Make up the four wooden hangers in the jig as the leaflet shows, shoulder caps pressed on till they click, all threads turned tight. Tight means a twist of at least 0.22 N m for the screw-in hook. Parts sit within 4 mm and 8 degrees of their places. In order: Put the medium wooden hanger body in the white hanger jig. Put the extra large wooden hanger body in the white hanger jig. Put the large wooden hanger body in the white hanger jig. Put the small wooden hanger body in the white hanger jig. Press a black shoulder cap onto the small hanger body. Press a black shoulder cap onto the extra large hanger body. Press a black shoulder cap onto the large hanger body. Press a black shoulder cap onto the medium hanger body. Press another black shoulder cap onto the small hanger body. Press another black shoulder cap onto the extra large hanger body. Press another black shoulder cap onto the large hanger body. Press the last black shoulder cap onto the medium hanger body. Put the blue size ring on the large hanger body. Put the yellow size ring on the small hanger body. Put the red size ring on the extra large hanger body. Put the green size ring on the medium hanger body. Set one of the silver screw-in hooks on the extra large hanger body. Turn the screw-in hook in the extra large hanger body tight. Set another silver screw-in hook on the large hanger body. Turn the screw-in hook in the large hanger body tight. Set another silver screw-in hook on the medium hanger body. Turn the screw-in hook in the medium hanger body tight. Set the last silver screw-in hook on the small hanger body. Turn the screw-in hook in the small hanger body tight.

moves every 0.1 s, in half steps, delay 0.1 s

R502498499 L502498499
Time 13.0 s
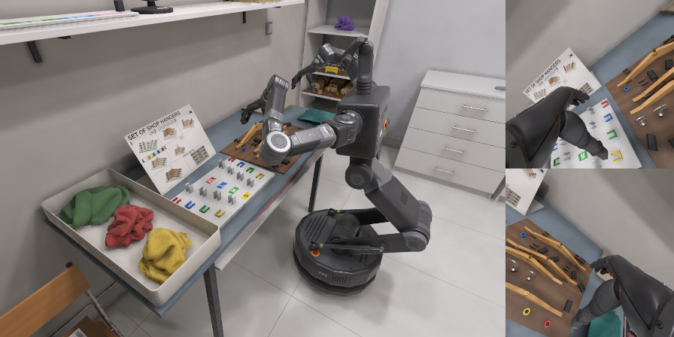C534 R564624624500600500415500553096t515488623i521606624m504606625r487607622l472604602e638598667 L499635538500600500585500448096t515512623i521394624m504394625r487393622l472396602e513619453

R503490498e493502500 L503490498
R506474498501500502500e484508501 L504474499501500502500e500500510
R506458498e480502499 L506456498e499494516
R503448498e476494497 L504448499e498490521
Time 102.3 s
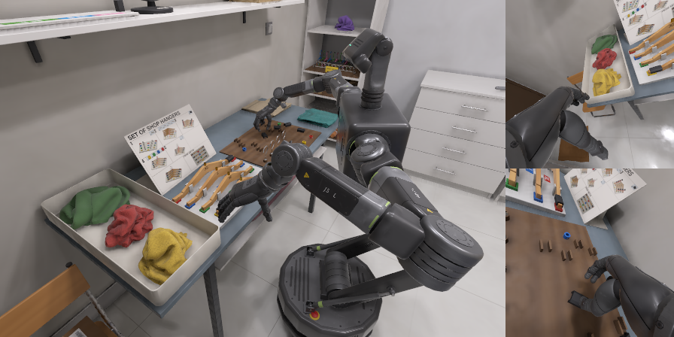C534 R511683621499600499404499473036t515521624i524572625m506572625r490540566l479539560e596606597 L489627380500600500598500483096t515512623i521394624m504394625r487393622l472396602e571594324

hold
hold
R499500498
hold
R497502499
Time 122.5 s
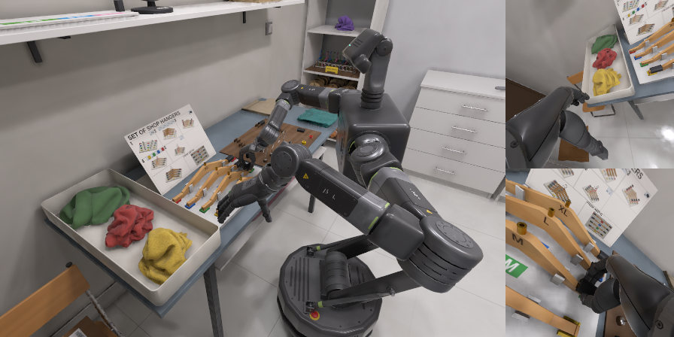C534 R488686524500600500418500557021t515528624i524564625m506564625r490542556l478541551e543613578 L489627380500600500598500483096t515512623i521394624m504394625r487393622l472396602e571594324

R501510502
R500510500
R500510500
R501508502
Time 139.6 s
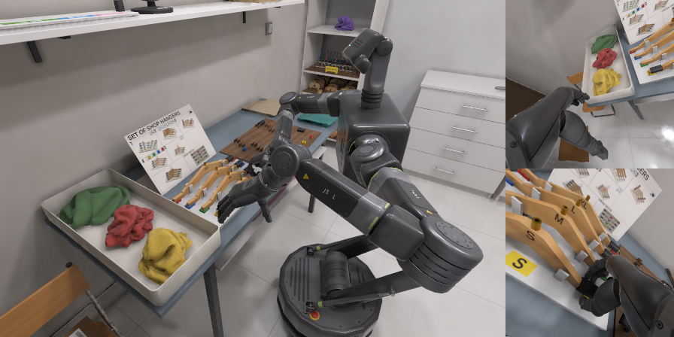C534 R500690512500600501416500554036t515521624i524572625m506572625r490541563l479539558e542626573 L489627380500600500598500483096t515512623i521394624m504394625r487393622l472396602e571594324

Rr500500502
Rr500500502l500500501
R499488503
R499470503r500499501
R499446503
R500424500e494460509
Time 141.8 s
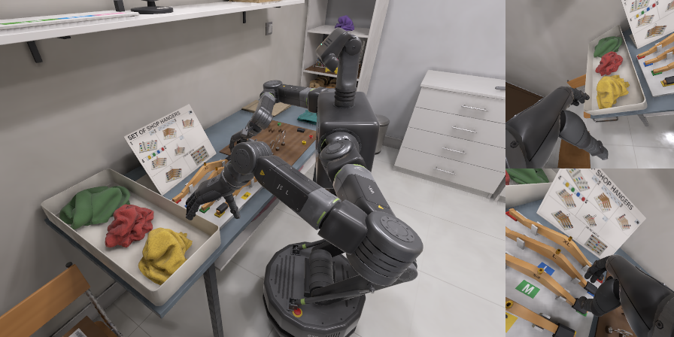C534 R477663516501600501416501554036t515521624i524572625m506572625r490540566l479539559e519612579 L466628384501600500598499482096t515512623i521394624m504394625r487393622l472396602e548594328

hold
hold
hold
hold
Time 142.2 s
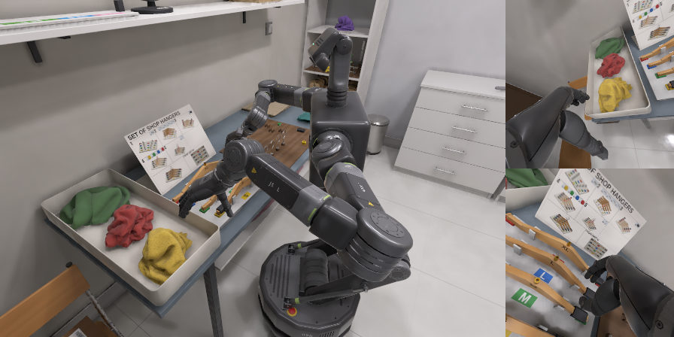C534 R476662516500600501416500554036t515521624i524572625m506572625r490540566l479539559e515612580 L465627384500600500598500483096t515512623i521394624m504394625r487393622l472396602e546594328

hold
hold
hold
hold
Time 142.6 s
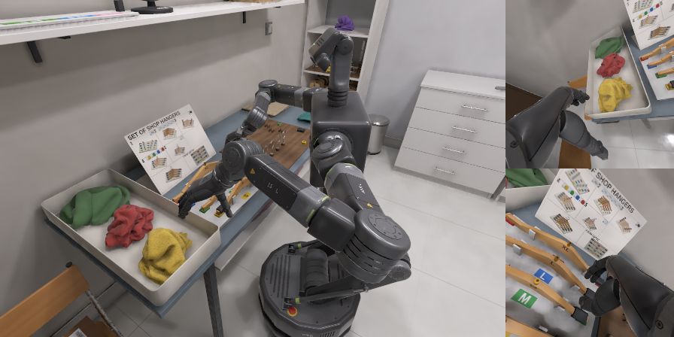C534 R474663516500600501416500554036t515521624i524572625m506572625r490540566l479539559e515612580 L463628385500600500598500482096t515512623i521394624m504394625r487393622l472396602e545594328

hold
R499500503500494500500
R497502502500480500500e513478515
R497502502500468500500e521462524
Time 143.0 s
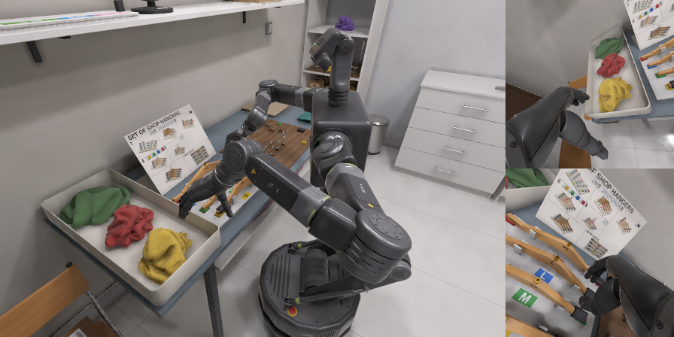C534 R475663516500600501414500551036t515521624i524572625m506572625r490540566l479539559e516611581 L464627385500600500598500482096t515512623i521394624m504394625r487393622l472396602e545594328

R498498504500458500500e531454527
R501498504497458499500e537456528
R504498502497464499500e532466522
R504498502498476501500
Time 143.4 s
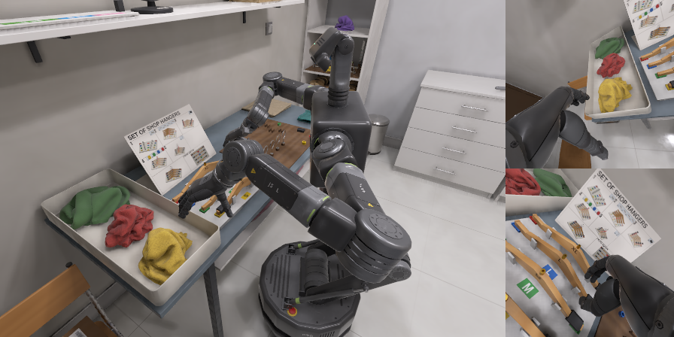C534 R474663517500600501404500528036t515521624i524572625m506572625r490540566l479539559e521604585 L464627385500600500598500482096t515512623i521394624m504394625r487393622l472396602e545594328

hold
hold
hold
R499480503
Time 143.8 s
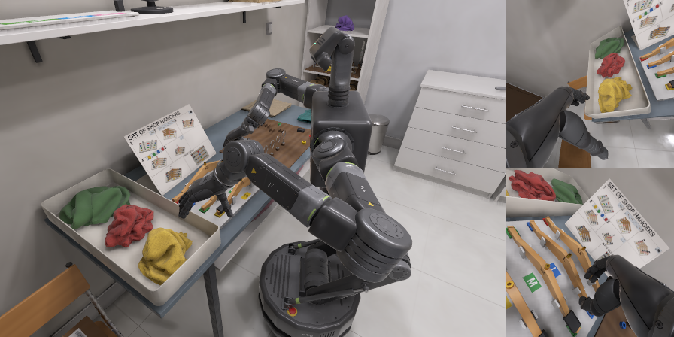C534 R475663517500600500402500518036t515521624i524572625m506572625r490540566l479539559e524602587 L464627385500600500598500482096t515512623i521394624m504394625r487393622l472396602e545594328

R501464512500504500500
R507476546500514500500e535484522
R512498581500526500500e559496537
R514512602500532500500e576506543
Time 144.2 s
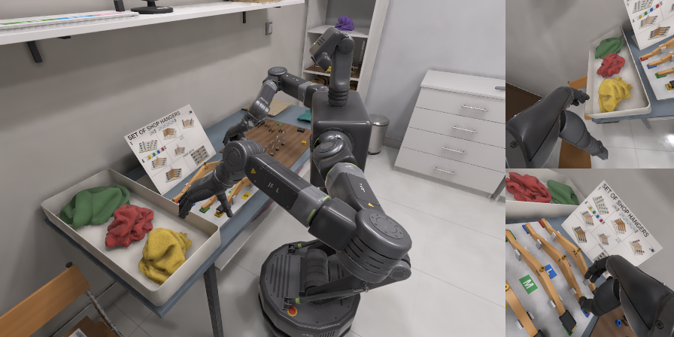C534 R475658520500600500402500522036t515521624i524572625m506572625r490540566l479539559e527599589 L464627384500600500598500482096t515512623i521394624m504394625r487393622l472396602e545594328

R515514609500534500500e582510538
R517514610500534500500
R520516610500534500500
R521516607500534500500
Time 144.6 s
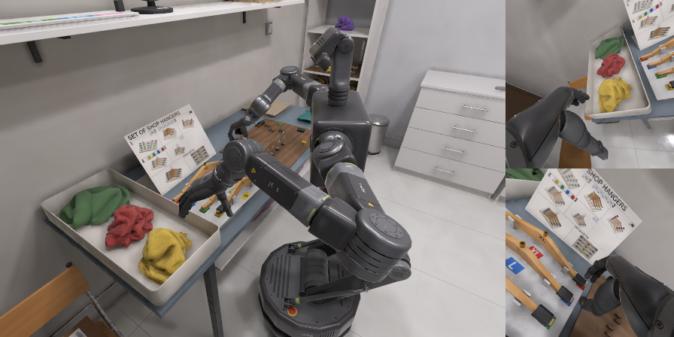C534 R478661542500600500410500544036t515521624i524572625m506572625r490540566l479539559e544601597 L464627385500600500598500482096t515512623i521394624m504394625r487393622l472396602e545594328

R522514606500534500500
R527514606502534499500
R531516605502534499500
R537516603500534500500
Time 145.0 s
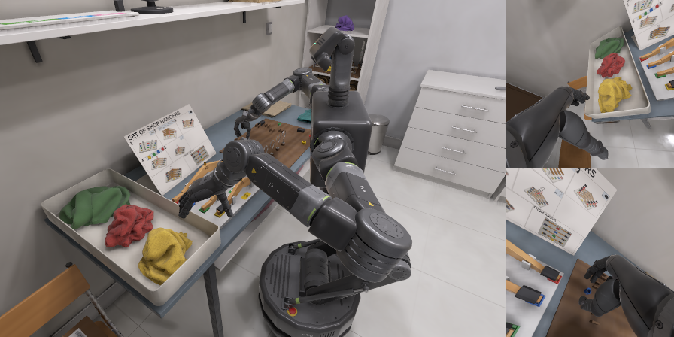C534 R483665564500600500424500565036t515521624i524572625m506572625r490540566l479539559e561604601 L464627385500600500598500482096t515512623i521394624m504394625r487393622l472396602e545594328

R542516600500534500500
R545516597500534500500
R550516594502534499500
R558516591502536499500
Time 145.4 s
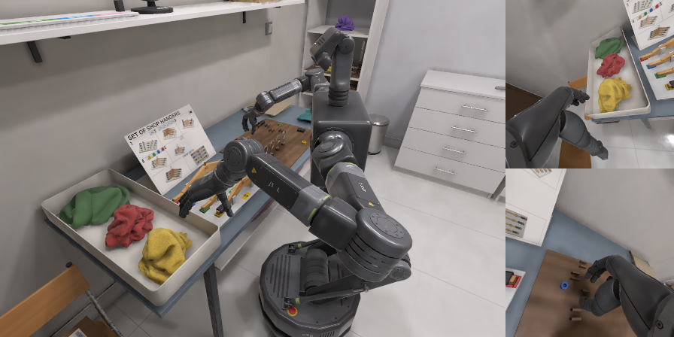C534 R492668585500600499442500582036t515521624i524572625m506572625r490540566l479539559e576605601 L464627385500600500598500482096t515512623i521394624m504394625r487393622l472396602e545594328

R563516588500536500500e564504490
R569516582500534500500e565506489
R575516577500534500500e565506484
R579514572502534499500e562504484
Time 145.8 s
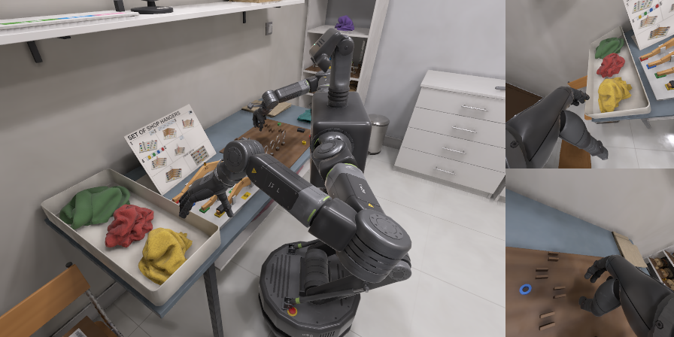C534 R505672604500600499465501594036t515521624i524572625m506572625r490540566l479539559e589605599 L464627385500600500598500482096t515512623i521394624m504394625r487393622l472396602e545595328

R581516568502534499500
R585516563500534500500
R589516558500534500500
R592514556502534499500
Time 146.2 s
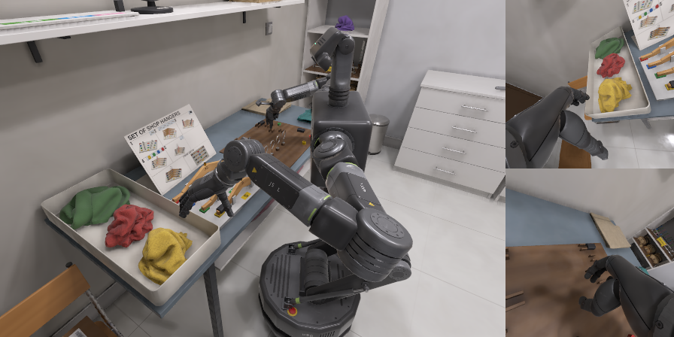C534 R522675618500600499488501599036t515521624i524572625m506572625r490540566l479539559e602606595 L464627385500600500598500482096t515512623i521394624m504394625r487393622l472396602e545594328

R594514552502534499500e549500473
R595514549500534500500e548504471
R597516545500534500500e546502471
R598514544499534498500e541504472
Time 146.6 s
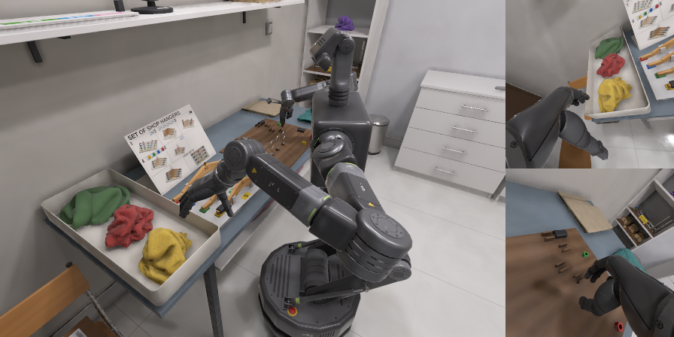C534 R542679629499600500513500599036t515521624i524572625m506572625r490540566l479539559e613606589 L464627385500600500598500482096t515512623i521394624m504394625r487393622l472396602e545594328

R596514541501534497500
R587512537502530499500
R574510529500526500500
R555506520500520500500
